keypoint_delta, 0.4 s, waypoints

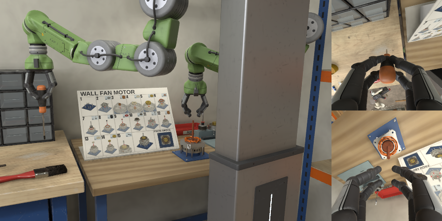R 124 241 1238, 1 96 27, -100 1 2, 22, tips 18 -19 146, 18 19 146, -18 18 147, -18 -19 147. L -452 154 1071, 0 100 0, 98 0 18, 7, tips 19 13 146, 18 -11 146, -18 -10 146, -18 12 146. Base. Camera 423, 0 19 98, 100 -1 0

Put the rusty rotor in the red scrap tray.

R494500484508501495500501503t500500500i500500500m500500500r500500500 L500500499493499500508499502t499491497i502518491m502517492r502479490 B500500500
